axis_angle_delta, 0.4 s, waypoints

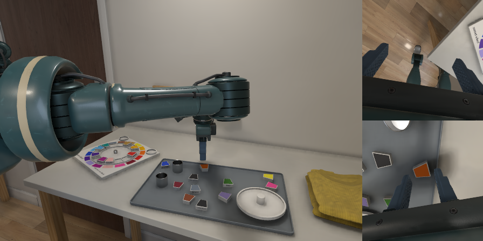R 405 -519 65, -1 0 -100, 100 -7 -1, 39. L 498 161 222, 0 0 -100, 0 -100 0, 110. Base. Camera -356 -425 450, 95 -2 -32, -3 -100 -2

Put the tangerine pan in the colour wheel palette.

right position: -0.6 -0.9 -0.3; rotation: -0.02 -0.06 1.00 2.2
left position: 0.0 0.0 0.0
base: 0.0 0.0 0.0
